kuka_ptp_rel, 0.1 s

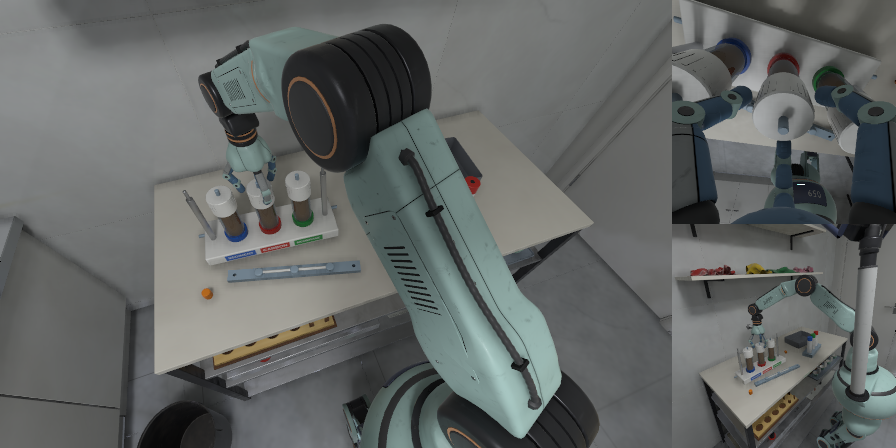R joints -20 40 75 -2 61 130, 561 203 202, 0 0 -100, -32 -95 1, 69, tips 0 -43 146, 37 21 147, -37 21 147. Torso joints 305. Base. Head -19 55. Camera 38 187 747, 54 -19 -82, -33 -95 0

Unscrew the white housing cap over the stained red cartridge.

GRIP(68.1)
SET_thumb({thumb_x 0.0, thumb_y 2.6, thumb_z -0.4})
SET_index({index_x -2.2, index_y -1.6, index_z 0.0})
SET_middle({middle_x 2.2, middle_y -1.0, middle_z 0.0})
